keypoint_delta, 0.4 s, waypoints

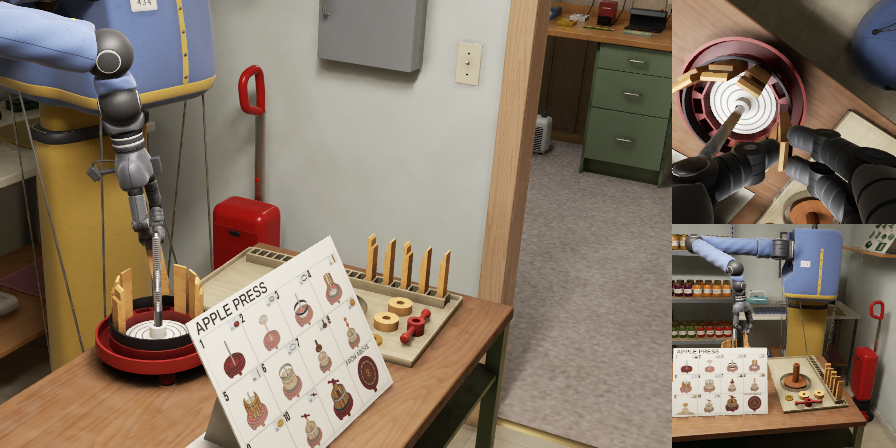R -322 729 1701, 18 98 1, -6 0 100, 3, tips 0 -14 176, 15 12 178, -15 12 178. Camera 948, 2 37 93, 100 -5 0

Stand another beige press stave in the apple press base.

R498502498500499503501499494t500510496i500492496m500493497
